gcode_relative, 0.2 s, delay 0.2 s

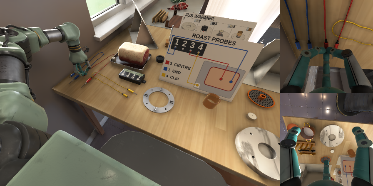R 335 -429 1123, 0 0 -100, 42 91 0, 142, tips 0 -82 147, 71 41 147, -71 41 147. L 459 594 904, -14 -2 -99, 59 -80 -7, 2, tips 0 9 145, 7 -7 145, -7 -4 143. Base. Head 25 51. Camera 94 33 1417, 57 27 -78, 43 -90 0

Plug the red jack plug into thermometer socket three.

T2 G91 G1 X-1.4 Y-15.7 Z5.3 A0.5 B0.2 C-3.1 S27.6
T2 M100 (thumb) 0.0 2.5 0.8
T2 M100 (index) 1.3 -1.6 0.7
T2 M100 (middle) -1.1 -0.7 0.6
